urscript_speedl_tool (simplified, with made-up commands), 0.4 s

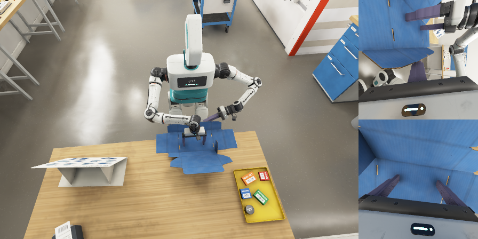R 76 1144 534, 1 99 -11, -100 0 -7, 128. L 167 1105 697, -89 40 -23, -38 -92 -10, 0. Base. Camera 1960, -2 84 54, 100 2 0

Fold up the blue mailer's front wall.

right: speedl(in_tool([0.000, 0.000, 0.000, 0.00, 0.00, 0.00]), a=5)
right: rq_move(0)
left: speedl(in_tool([0.139, 0.028, 0.010, 0.33, -0.30, 0.15]), a=5)
left: rq_move(254)
set_base([0.000, 0.000, 0.000])
